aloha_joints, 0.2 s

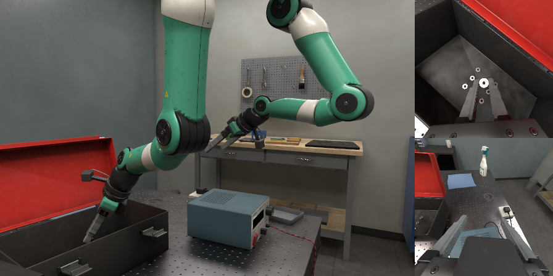R joints 0 -41 137 0 -43 0, 257 -199 290, 80 0 -60, 0 -100 0, 80. L joints -9 -4 79 -25 -51 -107, 341 226 92, 47 26 -84, 73 -65 21, 21. Torso joints 499. Base. Camera -395 591 442, 66 -75 -11, -75 -66 0
[-0.162, -0.073, 1.380, -0.442, -0.890, -1.867, 0.26, -0.002, -0.719, 2.398, 0.000, -0.758, 0.001, 1.00, 0.499, 0.000, 0.000, 0.000]

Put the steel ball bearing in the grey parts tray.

[-0.050, -0.294, 1.790, -0.217, -0.833, -2.172, 0.00, -0.002, -0.720, 2.398, -0.003, -0.756, 0.003, 1.00, 0.499, 0.000, 0.000, 0.000]
